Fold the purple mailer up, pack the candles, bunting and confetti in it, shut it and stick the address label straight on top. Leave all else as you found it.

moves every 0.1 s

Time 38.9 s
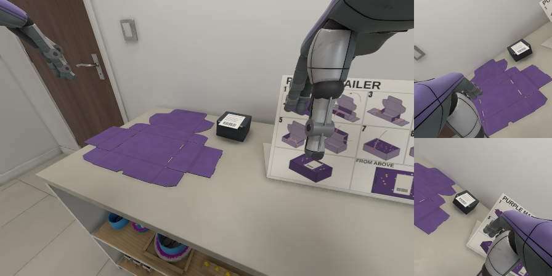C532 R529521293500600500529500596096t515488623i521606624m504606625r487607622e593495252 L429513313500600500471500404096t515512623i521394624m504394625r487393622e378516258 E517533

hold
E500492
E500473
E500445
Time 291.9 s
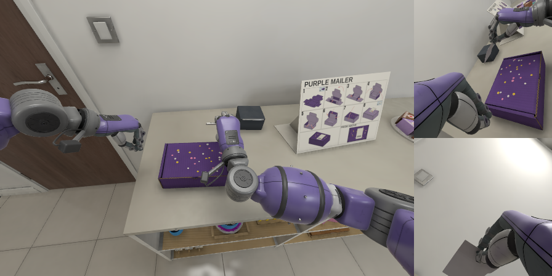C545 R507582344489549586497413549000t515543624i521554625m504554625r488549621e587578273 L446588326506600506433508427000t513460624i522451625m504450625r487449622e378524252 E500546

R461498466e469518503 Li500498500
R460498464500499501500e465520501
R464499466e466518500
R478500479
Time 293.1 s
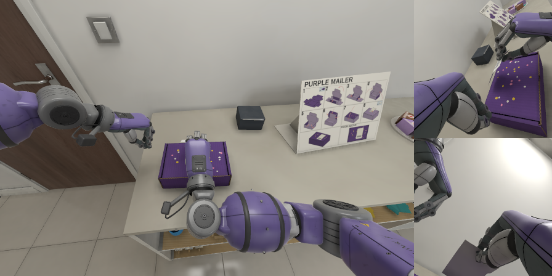C545 R488588329492549587499413549000t515543624i521554625m504554625r488549621e569590271 L453590331504600504426506433000t513460624i522451625m504450625r487449622e383523262 E500546

R500522495e499505494 L523508517499509501500
R500521489e499505493 L523508517499509502500
R500521487e499506491 L524508517499509502500
R500520488e499507491 L523507518499509502500
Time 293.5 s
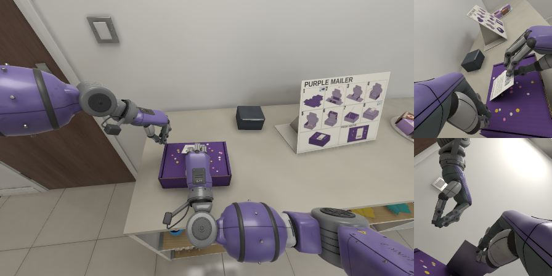C545 R488598326492549587499413549000t515543624i521554625m504554625r488549621e568592268 L463593339502600502417503444000t513460624i522451625m504450625r487449622e392523276 E500546

R500521489e499506491 L523508517499509502500
R500519492e498505492 L521507516499508501500
R500511496e499503496 L514504510499505501500
R500504498 L504502503500502500500
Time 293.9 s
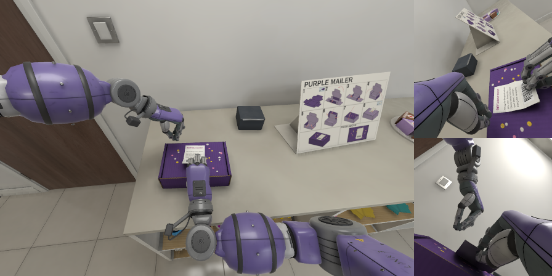C545 R488605322492549587499413549000t515543624i521554625m504554625r488549621e568594265 L472596345500600499411500454000t513460624i522451625m504450625r487449622e401526285 E500546

hold
hold
hold
hold
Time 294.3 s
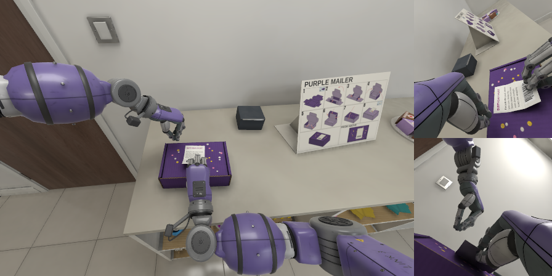C545 R488605322492549587499413549000t515543624i521554625m504554625r488549621e568594265 L472596345500600500411500455000t513460624i522451625m504450625r487449622e401526285 E500546

R501500501
R501501501 Li501498500
hold
hold
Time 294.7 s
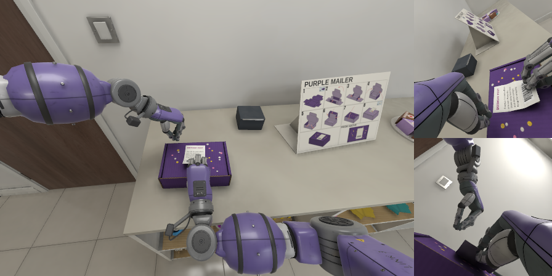C545 R489605322492549587499413549000t515543624i521554625m504554625r488549621e568594265 L471596345500600500411500454000t513460624i522451625m504450625r487449622e401526285 E500546

hold
R501500498 L511503498
R503500497500499500500 L521506495
R503500497500498500500 L525507494e514494510
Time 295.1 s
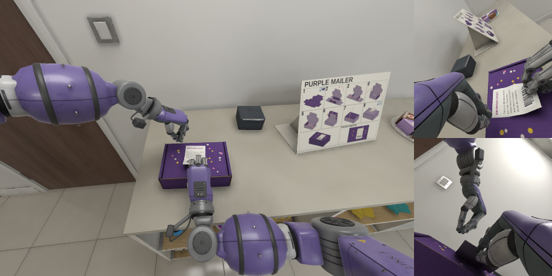C545 R489605322491549587499413549000t515543624i521554625m504554625r488549621e569594264 L476598344500600500411500454000t513460624i522451625m504450625r487449622e403526287 E500546

R502499498500498500500 L525507494
L521511495
L516516496i500498500
R500500500 L509515498
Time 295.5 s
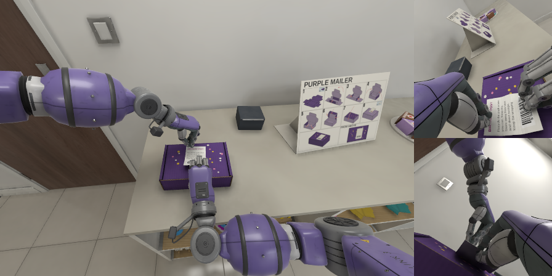C545 R490606321490549586498413549000t515543624i521554625m504554625r488549621e570594264 L484602342500600500411500455000t513460624i522451625m504450625r487449622e409526291 E500546

L503512499i500498500
L500509500i500498500
L500508500i500498500
L500507501
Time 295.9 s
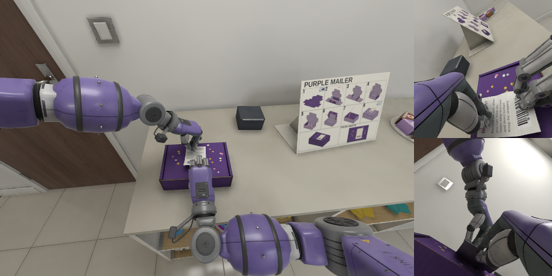C545 R490606321490549586498413549000t515543624i521554625m504554625r488549621e570594264 L486607342500600500411500454000t513460624i522451625m504450625r487449622e410528292 E500546

L500506501
L500505500
L500506499t501494498i500500499
L500508499t502488496i500503498m500502499
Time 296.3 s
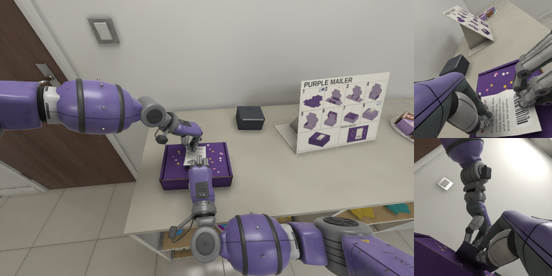C545 R490606321490549587498413549000t515543624i521554625m504554625r488549621e570594265 L486609342501600500411501454000t513460624i522451625m504450625r487449622e411529292 E500546

L499509499t502485495i499505498
L499510499t503484495i499504498
L500509500i499504498m501502499
L500509500
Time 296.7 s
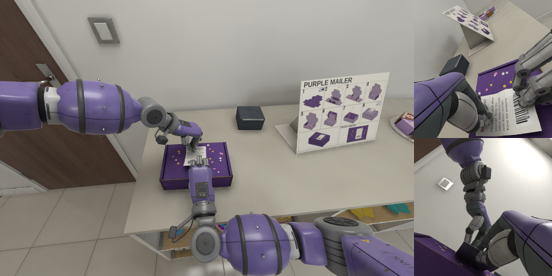C545 R490606322490549587498413549000t515543624i521554625m504554625r488549621e571594265 L486609342500600500411500454000t513458624i521452625m504450624r487449622e411529292 E500546

hold
Rt501508497i499493497m501496498
Rt500503499i500498499m500499499
Rt500499500i500501500m500501500 Lt503486496
